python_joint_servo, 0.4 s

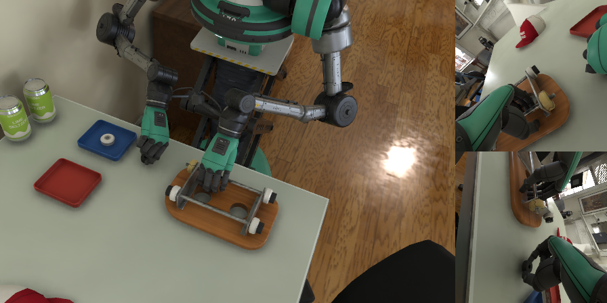R joints 20 36 -48 126 0 -70 6, 436 -85 19, 34 -32 -88, 71 71 2, 11, tips 16 29 124, 15 63 125, 7 45 62, -11 43 56, -22 42 51. L joints 16 27 -35 125 3 -85 43, 440 102 32, 0 -1 -100, -100 0 0, 22, tips 15 -29 124, 22 -66 125, 4 -66 125, -12 -66 122, -28 -68 109. Torso joints 221. Camera 1058 320 837, -66 -19 -73, -38 92 10
right.servo_j([0.348, 0.624, -0.834, 2.192, 0.006, -1.222, 0.105])
right.gripper.move(0.011)
right.move_thumb(0.016, 0.029, 0.124)
right.move_index(0.015, 0.063, 0.125)
right.move_middle(0.007, 0.045, 0.062)
right.move_ring(-0.011, 0.043, 0.056)
right.move_little(-0.022, 0.042, 0.051)
left.servo_j([0.281, 0.472, -0.603, 2.178, 0.053, -1.486, 0.752])
left.gripper.move(0.022)
left.move_thumb(0.015, -0.029, 0.124)
left.move_index(0.022, -0.066, 0.125)
left.move_middle(0.004, -0.066, 0.125)
left.move_ring(-0.012, -0.066, 0.122)
left.move_little(-0.028, -0.068, 0.109)
torso.move(0.221)

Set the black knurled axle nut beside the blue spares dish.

right.servo_j([0.348, 0.621, -0.834, 2.182, 0.009, -1.213, 0.105])
right.gripper.move(0.000)
right.move_thumb(0.017, 0.046, 0.119)
right.move_index(0.018, 0.047, 0.120)
right.move_middle(0.007, 0.046, 0.063)
right.move_ring(-0.010, 0.043, 0.056)
right.move_little(-0.021, 0.041, 0.051)
left.servo_j([0.264, 0.477, -0.616, 2.154, 0.037, -1.457, 0.760])
left.gripper.move(0.034)
left.move_thumb(0.015, -0.019, 0.126)
left.move_index(0.021, -0.066, 0.125)
left.move_middle(0.004, -0.069, 0.126)
